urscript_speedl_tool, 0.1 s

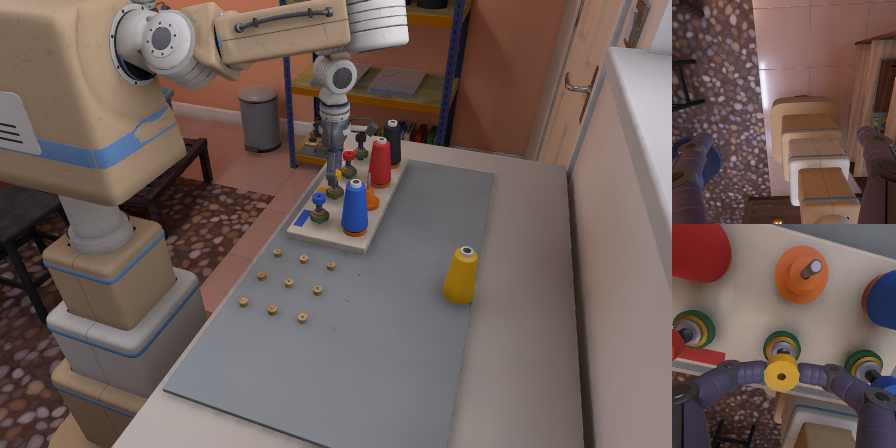R -2 541 883, 0 100 0, -15 0 -99, 20, tips 0 -20 130, 0 16 130. L -481 423 1272, 0 100 0, 94 0 -34, 126, tips 0 75 146, 0 -74 147. Base. Camera 1480, 0 60 80, 100 0 0

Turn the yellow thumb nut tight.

speedl(in_tool([-0.006, 0.002, -0.001, 0.00, -0.02, 2.08]), a=5) # right
rq_move(244) # right
set_thumb([0.000, 0.000, 0.000]) # right
set_index([0.000, 0.000, 0.000]) # right
speedl(in_tool([0.000, 0.000, 0.000, 0.00, 0.00, 0.00]), a=5) # left
rq_move(0) # left
set_thumb([0.000, 0.000, 0.000]) # left
set_index([0.000, 0.000, 0.000]) # left
set_base([0.000, 0.000, 0.00])
